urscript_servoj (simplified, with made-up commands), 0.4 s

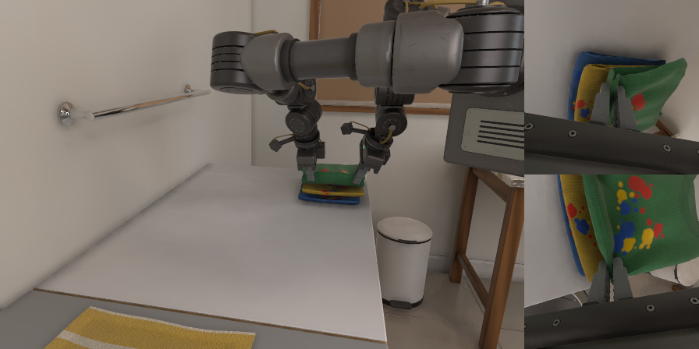R joints 107 -17 -126 117 -70 -19 0, 446 -26 71, 47 -11 -87, 57 -71 40, 7. L joints 88 26 -103 105 -47 -13 21, 545 55 72, 24 -44 -87, 54 -68 49, 7. Torso joints 652. Camera -158 840 384, 73 -62 -29, -65 -76 1
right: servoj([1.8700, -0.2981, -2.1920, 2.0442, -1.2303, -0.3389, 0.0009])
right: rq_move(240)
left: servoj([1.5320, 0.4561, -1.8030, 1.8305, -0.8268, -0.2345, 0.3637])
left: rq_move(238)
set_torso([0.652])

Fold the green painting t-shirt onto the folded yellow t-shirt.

right: servoj([1.8459, -0.3351, -2.1977, 2.0250, -1.2386, -0.3434, 0.0229])
right: rq_move(245)
left: servoj([1.5031, 0.4974, -1.8093, 1.8610, -0.7940, -0.2596, 0.3275])
left: rq_move(245)
